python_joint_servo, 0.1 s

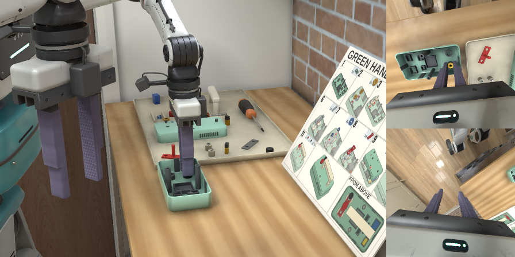R joints 148 74 -123 124 -65 101 -101, 323 -330 236, 0 0 -100, 52 85 0, 49. L joints 103 36 -118 109 94 -67 83, 424 158 26, 0 0 -100, -24 97 0, 17. Torso joints 383. Base. Camera 529 -1031 574, -7 93 -36, 100 6 -3
right.servo_j([2.586, 1.291, -2.153, 2.160, -1.136, 1.769, -1.758])
right.gripper.move(0.049)
left.servo_j([1.800, 0.637, -2.061, 1.900, 1.639, -1.178, 1.445])
left.gripper.move(0.017)
torso.move(0.383)
base.move(0.000, 0.000, 0.000)

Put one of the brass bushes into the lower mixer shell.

left.gripper.move(0.032)
